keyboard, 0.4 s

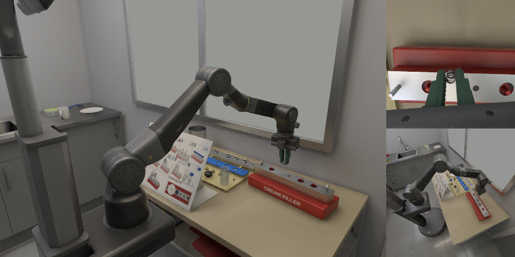R 399 526 1092, 8 99 8, 72 0 -69, 13. Base. Camera 665, -1 32 95, 100 2 0

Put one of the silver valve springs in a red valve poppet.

> d29 r10 s82 e1 x13
